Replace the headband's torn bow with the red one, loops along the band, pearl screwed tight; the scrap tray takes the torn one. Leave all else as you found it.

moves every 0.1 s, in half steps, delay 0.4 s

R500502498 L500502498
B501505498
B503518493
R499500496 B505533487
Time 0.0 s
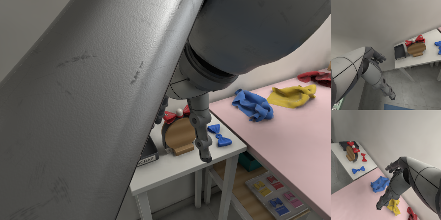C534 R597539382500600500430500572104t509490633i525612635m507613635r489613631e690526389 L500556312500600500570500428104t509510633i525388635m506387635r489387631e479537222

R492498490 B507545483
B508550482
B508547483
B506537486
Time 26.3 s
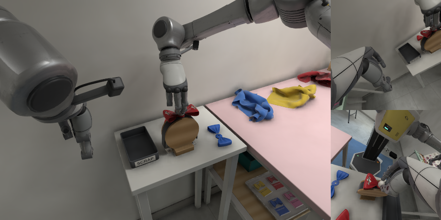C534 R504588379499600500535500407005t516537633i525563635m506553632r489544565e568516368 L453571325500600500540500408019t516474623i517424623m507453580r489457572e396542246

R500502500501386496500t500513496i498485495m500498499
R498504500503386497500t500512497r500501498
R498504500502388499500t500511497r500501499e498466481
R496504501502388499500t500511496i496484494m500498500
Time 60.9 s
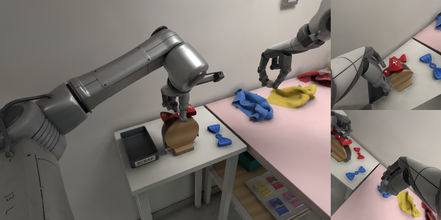C534 R575576388500600500449500586013t516535634i525564636m507565636r489546562e668521331 L502594379500600500533500405018t516473623i517425623m507453580r489457572e435553307

Lt500499500i500502500
Lt500497499i500502499m500500499r500500499
Lt500495498i500505498m500500497r500500497
Lm500500496r500500497
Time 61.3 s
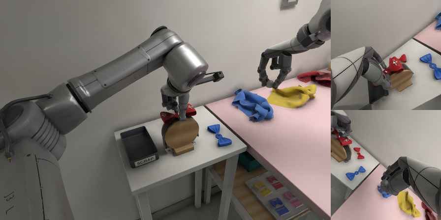C534 R575576388500600500449500586013t516535634i525564636m507565636r489546562e668521331 L502594379500600500533500405008t517466623i518431624m507453580r489457572e435553307

Lt501494498r500500497
Lm500500497r500500497
Lm500500497r500500497
Lm500500497r500500497
L499496496m500500497r500499497
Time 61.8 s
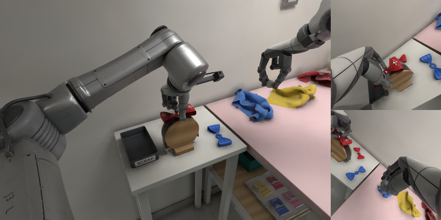C534 R575576388500600500449500586013t516536634i525564636m507565636r489546562e668521331 L502594379500600500533500405007t517465622i518432623m507453576r489457568e435553307

L499490496m500500497
L499484496t500495499m500499498r500499498e519502515
L499482496t500497499i501503499r500499500
L499482498t500497499m500500501
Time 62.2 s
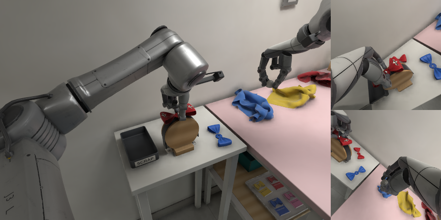C534 R575576388500600500449500586013t516535634i525564636m507565636r489546562e668521331 L502594379500600500533500405007t517465622i518432624m507453573r489456564e435553307

L499482498t500497499m500500502r500500502
L501484496t500497499
L501490496
hold
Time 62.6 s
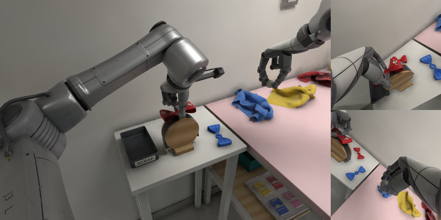C534 R575576388500600500449500586013t516535634i525564636m507565636r489546562e668520331 L502591379500600500533500405007t517465622i518431624m507452571r489455563e435552307

L499498498
hold
L499500496
hold
